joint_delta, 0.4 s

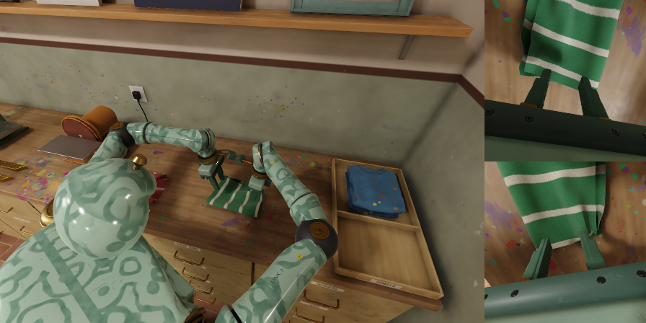R joints 109 15 -91 77 -113 101 -77, 573 -19 71, 1 15 -99, 95 31 5, 42. L joints 111 38 -91 106 124 -97 25, 524 121 76, 10 -17 -98, -95 -32 -4, 42. Torso joints 218. Base. Camera 119 -319 738, 57 45 -68, 61 -79 -1

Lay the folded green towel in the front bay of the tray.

R516552496665488520590504 L511541501649476542606504 B500500500
